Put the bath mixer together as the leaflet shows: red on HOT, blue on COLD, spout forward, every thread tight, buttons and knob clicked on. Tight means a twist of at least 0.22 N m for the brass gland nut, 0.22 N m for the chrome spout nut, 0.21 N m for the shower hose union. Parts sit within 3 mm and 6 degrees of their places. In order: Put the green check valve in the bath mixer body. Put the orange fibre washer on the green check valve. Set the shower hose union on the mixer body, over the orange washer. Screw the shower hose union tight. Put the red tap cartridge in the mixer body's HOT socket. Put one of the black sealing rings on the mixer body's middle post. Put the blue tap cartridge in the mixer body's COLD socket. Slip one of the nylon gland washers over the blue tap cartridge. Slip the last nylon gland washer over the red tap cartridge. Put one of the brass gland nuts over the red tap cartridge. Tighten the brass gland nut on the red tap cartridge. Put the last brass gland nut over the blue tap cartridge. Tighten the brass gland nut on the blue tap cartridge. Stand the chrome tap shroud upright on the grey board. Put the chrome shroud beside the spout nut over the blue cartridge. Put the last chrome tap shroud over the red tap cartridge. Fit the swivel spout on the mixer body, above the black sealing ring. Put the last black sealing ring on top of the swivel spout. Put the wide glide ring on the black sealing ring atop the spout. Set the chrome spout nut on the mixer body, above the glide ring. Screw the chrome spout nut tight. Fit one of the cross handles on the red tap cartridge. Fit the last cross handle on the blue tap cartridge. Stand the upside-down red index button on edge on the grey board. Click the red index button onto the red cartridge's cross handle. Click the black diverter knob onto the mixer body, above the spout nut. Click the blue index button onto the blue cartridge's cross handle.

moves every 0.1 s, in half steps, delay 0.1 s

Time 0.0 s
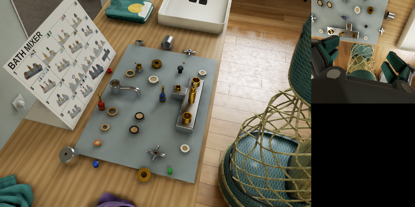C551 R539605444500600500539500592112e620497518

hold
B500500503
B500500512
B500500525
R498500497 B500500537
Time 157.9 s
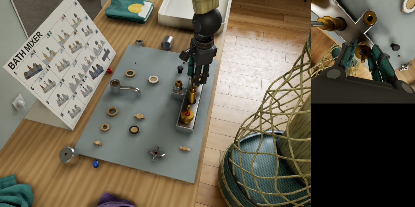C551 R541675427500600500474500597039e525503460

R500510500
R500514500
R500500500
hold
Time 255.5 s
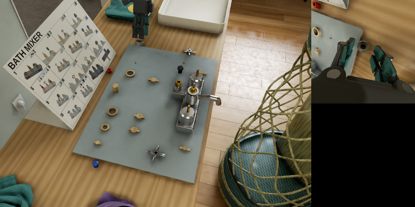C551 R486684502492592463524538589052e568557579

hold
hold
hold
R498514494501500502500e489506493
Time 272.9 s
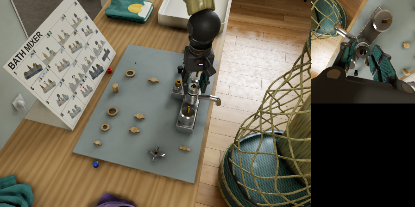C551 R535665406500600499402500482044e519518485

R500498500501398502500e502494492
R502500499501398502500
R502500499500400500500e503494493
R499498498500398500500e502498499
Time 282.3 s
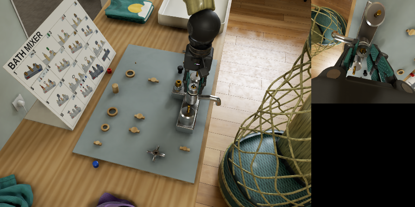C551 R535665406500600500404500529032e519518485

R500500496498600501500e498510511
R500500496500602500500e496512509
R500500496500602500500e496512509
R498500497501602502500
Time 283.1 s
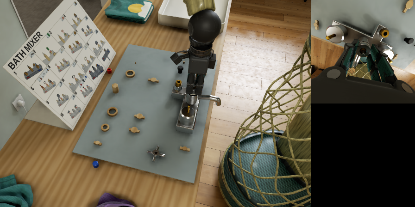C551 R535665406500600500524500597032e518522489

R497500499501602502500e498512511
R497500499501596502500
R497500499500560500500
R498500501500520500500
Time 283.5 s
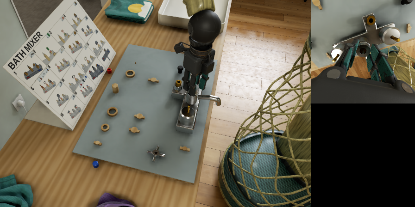C551 R535665406500600500581500558032e517524491

hold
hold
R498500501501500502511
hold
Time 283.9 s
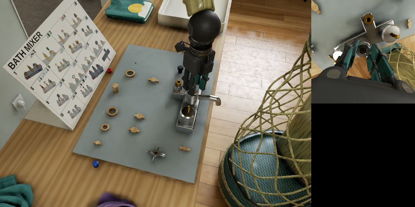C551 R535665406500600500584500555033e517524491

R500498500500500500500
hold
R500498500500492500500
R500500500500458500500e500500500
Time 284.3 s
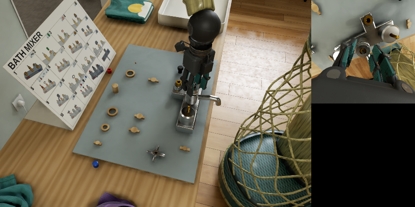C551 R535665406500600500583500555044e517524491

R499500498500420500500
R500500500500402500500e501492490
R502500499500398500500
R502500499500398500500e502492492
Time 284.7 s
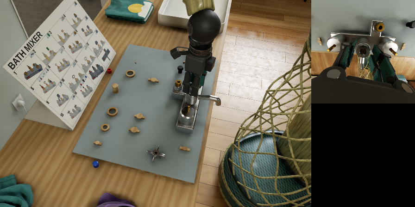C551 R535665406500600500538500593044e517523490

R501500497500398500500
R500500500500398500500e502492492
R500498500500398500500e502492496
R500498500500398500500
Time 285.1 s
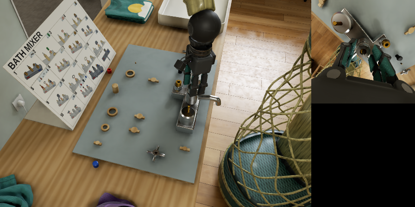C551 R535665406500600500462500592044e518521488

R500500500500400500500e502490489
R501500497500400500500e500494493
R502500499500398500500e502494492
R500500500501398502500e502492492
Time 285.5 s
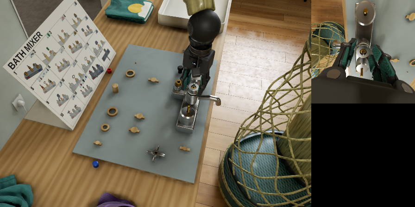C551 R535665406500600499408500539044e518519486

R500500500501398502500
R500498500502400499500e502492492
R502498499502398499500
R500500500500398500500e501496494
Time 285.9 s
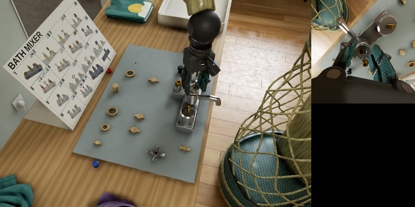C551 R535665406500600500407500464044e519517484

R500500500500400500500
R500498500500400500500e502496496
R501498497500398500500
R502500499500398500500e501498494
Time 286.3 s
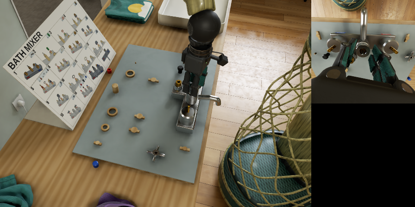C551 R535665406500600500459500409044e519516482

R500500500500398500500
R500500500500398500500e501498497
R500500500500404500500
R502500499500432500500e501500497
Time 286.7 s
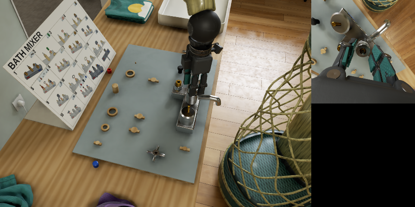C551 R535665406500600500534500406044e520514481

R502498499500464500460
R500500500502484499460
R500500500502492499462
hold
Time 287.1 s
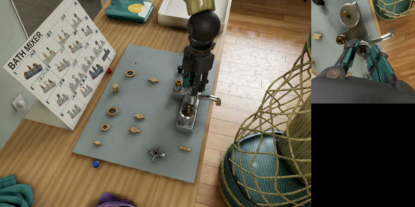C551 R535665406500600500558500418033e520514480

hold
R503500501500542500500e499504506
R503500501500586500500
R503500501500600500500e497506507
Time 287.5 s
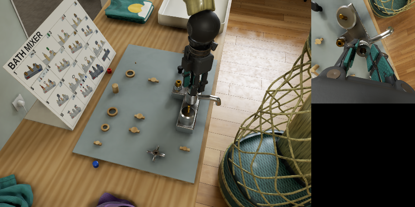C551 R535665406500600500539500408032e520514481

R503500501500602500500
R503500501500604500500e499506506
R503500498500604500500e498508508
R503500498500602500500e498508508
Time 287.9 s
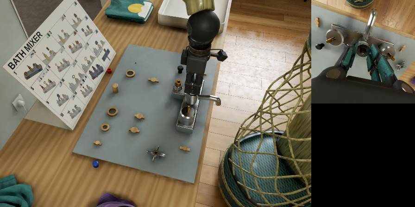C551 R535665406500600500465500406032e519515482

R503500498500602500500e497508507
R503500498500602500500
R502500496500602500500e498506504
R502500496500602500500e497512507
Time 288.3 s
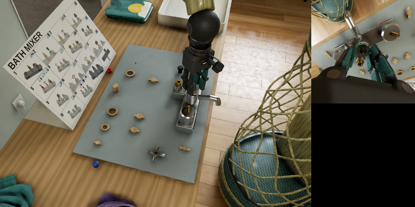C551 R535665406500600500410500456032e519516483

R502500496498604501500e498508511
R502500496498602501500e498510508
R502500496500602500500
R500500496500602500500e497510507
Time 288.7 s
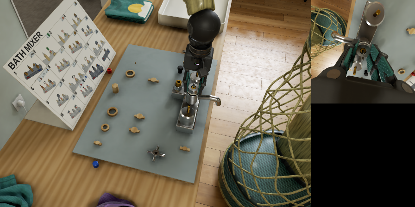C551 R535665406500600500405500531032e519518485

R500500496501604502500e495512508
R500500496499604503500
R500500496499602503500e497510507
R498500497498600501500
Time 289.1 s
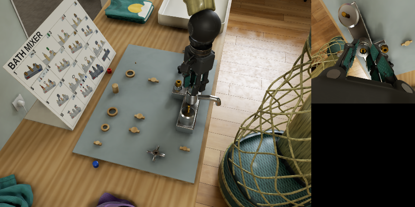C551 R535665406500600500453500588032e518520487

R498500497500592500500e498510508
R498500497500578500500
R498500497500562500500e498506504
R499500498498548501500
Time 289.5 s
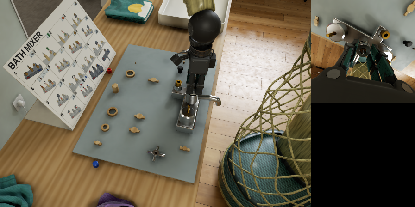C551 R535665406500600500513500599032e518522488

R497500499499536503500
R497500499501526502500e499506506
R497500499500516500500
hold
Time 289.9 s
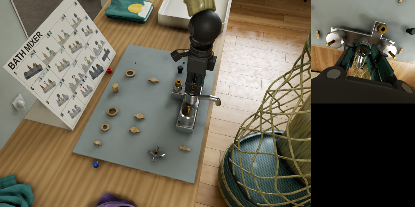C551 R535665406500600500535500594032e517523489

hold
R500500500500500500500
hold
hold
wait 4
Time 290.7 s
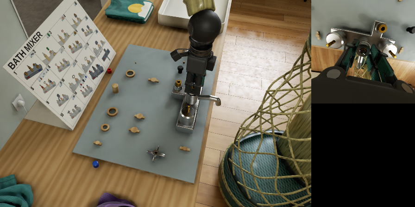C551 R535665406500600500536500593032e517523490

hold
R500500500500500500511
hold
R497498499501502502500
hold
R499500498500502500500
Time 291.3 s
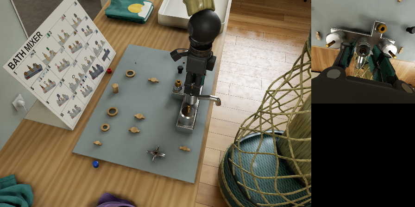C551 R535665406500600500536500593044e517523490

hold
hold
R502488499
R502478499
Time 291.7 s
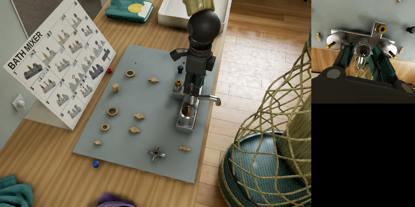C551 R535665406500600500537500593044e517523490

R502466499
R498460497500500500519
R486460478500506500500e508480502
R473466458500512500500e501490483
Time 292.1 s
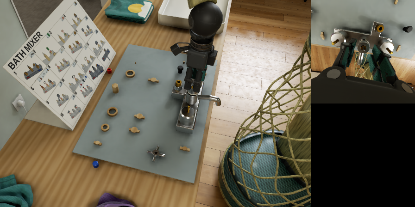C551 R535658406500600500537500593044e520518491

R462482439500522500500e494498461
R457500432500528500500e489510445
R452516424500534500500e483524435
R450526421500536500500e481534425
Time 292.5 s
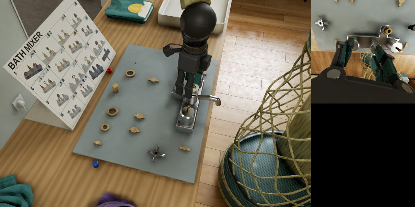C551 R527654394500600500551500586063e519518484

R449536419500536500500e482538424
R449544419498536501500e484544422
R451552422499530503500e485550424
R453558426499526503500e486556426
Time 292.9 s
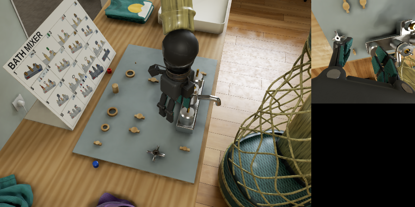C551 R516662376501600501572499569063e515526467

R456564431498522501500e489560431
R459564436498520501500e493560436
R469554451499514503500e495552451
R480538468498510504500
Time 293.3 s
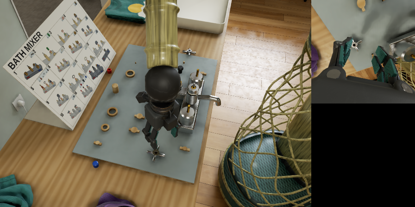C551 R506675361501600501583498555063e512540452

R490520485
R498506497498502501500
hold
hold
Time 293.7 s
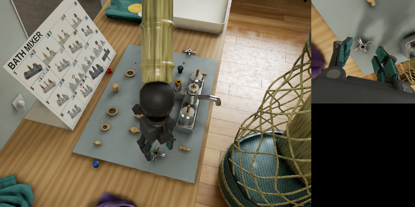C551 R504680356500600501586500551063e512545447

R500514500
R499526498
R499530498
R499526498
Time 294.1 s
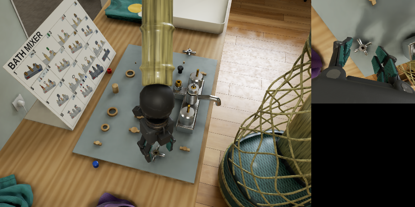C551 R504683356500600500586500551063e512546446

R500524500e498520497
R501520502e497520499
R501512502
hold
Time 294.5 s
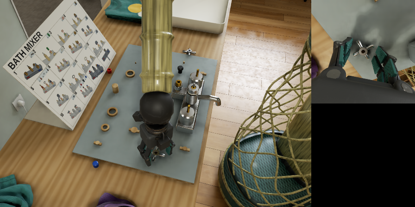C551 R504688356500600500586500551063e512550445

hold
R500498500500502500460
R500500500500502500460
R500500500500500500460
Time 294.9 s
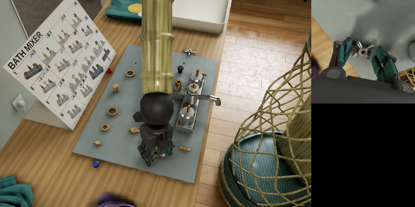C551 R504689356500600500586500550058e512551445

R500500500500500500490
R500500500500500500490
R500500500500500500490
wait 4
R500484500
R501468502
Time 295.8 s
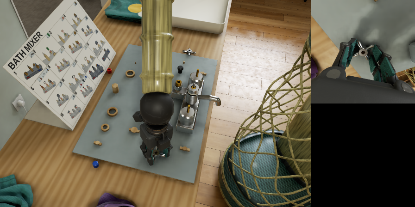C551 R503689356500600500586500550045e512551445

R508458509
R520452520e503458524
R527438528e505448537
R534428535e507438545
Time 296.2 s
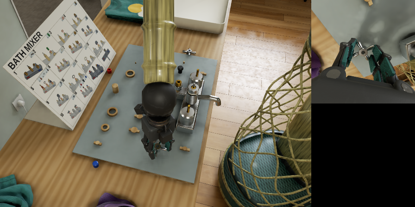C551 R505680358500600500586500550045e512543448

R538424542e511432547
R543426546e513434551
R550438553e514440552
R556450559e515446550
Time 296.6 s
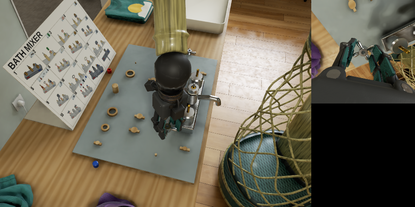C551 R513665367499600500586501550045e515528458

R558472562502500499500e513458546
R556490562e510470539
R544504548e506486525
R529510531e501496513
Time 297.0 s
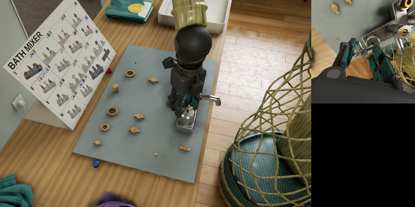C551 R525658381499600500586501550045e518518468

R515508516
R505502504
hold
hold
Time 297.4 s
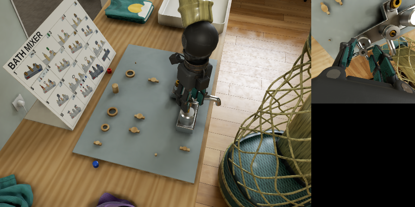C551 R529659385500600500586500550045e518518470

R502502499
R503506501498500501500
R503510501
R501510502
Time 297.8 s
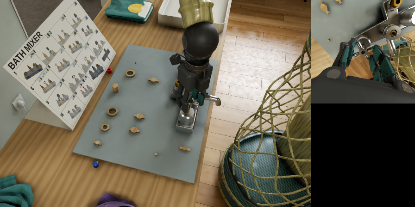C551 R530660385499600500586501550045e518518470

R500510500
R500510500
R500510500
R500510500
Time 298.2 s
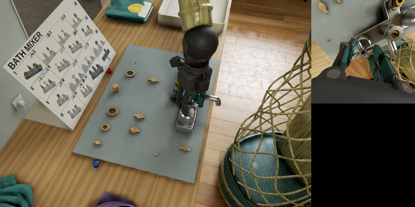C551 R530663385499600500586501550045e517519469

R502510499
R502508499
R500508500e497510502
R500510500
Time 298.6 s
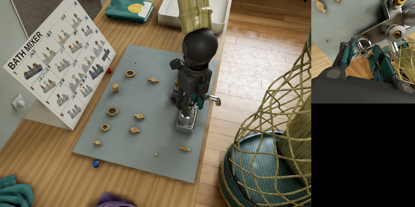C551 R530665385499600500586501550045e517520468

R500510500
R500508500
R502508499
R502510499
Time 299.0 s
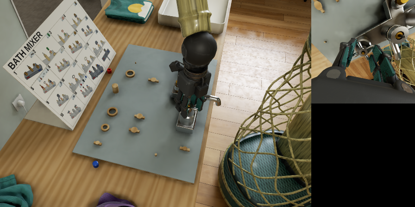C551 R530667385499600500586501550045e516522467

R500510500
R500510500
R500510500
R500500500
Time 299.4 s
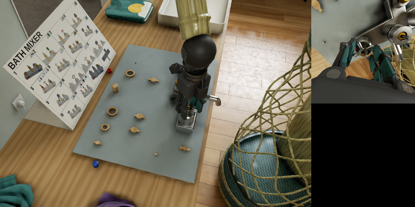C551 R530669385499600500586501550045e516524466

hold
hold
hold
hold
hold
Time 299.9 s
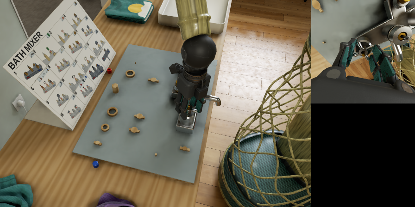C551 R530669385499600500586501550045e516523466

R502500499500500500510
hold
hold
R500498500
hold
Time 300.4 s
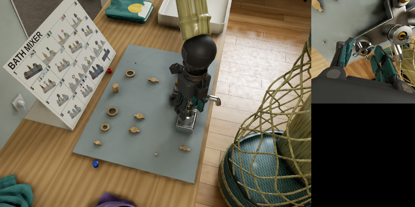C551 R530669385499600500586501550055e516523466

hold
hold
R500490500
R502478499
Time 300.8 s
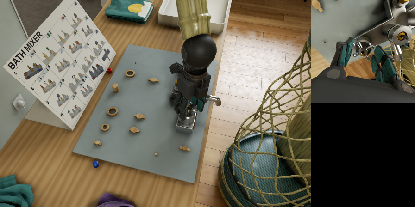C551 R530669385499600500586501550055e516523466

R502468499
R501460502500500500508e508476521
R501454521e512470542
R506452546498498501500e516464563
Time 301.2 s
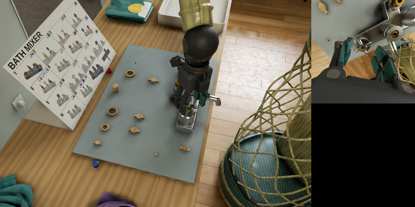C551 R530661386499600499586501550063e517519469

R509456575497496502500e521462586
R512468594496496500500e526468602
R513490603496496500500e525484607
R511510604495496503500e522500602
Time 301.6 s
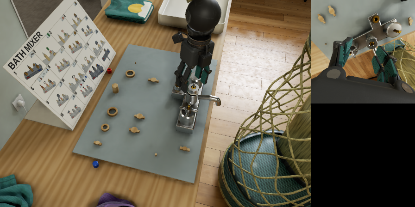C551 R532653403498600496585504553063e522511487

R511522604497494502500e521510600
R514528605497494502500e524518601
R513528603497496502500e527522603
R513530603497496502500
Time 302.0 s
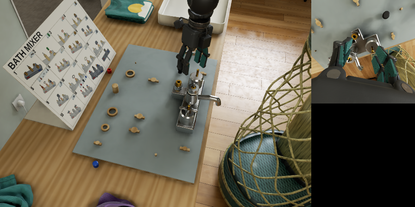C551 R534658426496600492583508556063e527513510

R513530603497496502500
R514530605497496502500
R513528603497496502500
R515530602497496502500
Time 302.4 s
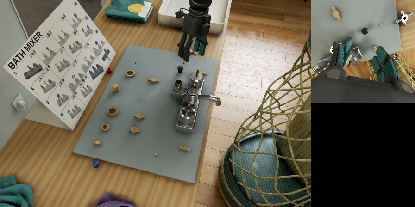C551 R537665449495599488581511558063e536519535

R512536601498496504500
R513542599498494504500
R511548592497496502500
R509552585498498501500e548530557
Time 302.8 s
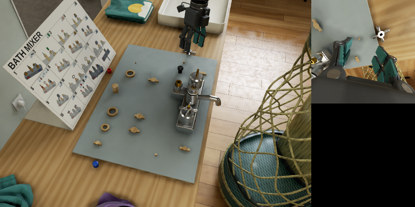C551 R539673471493598484578515561063e551526558

R508548566501498502500e530526536
R505536542501498502500
R503518519
R502504506
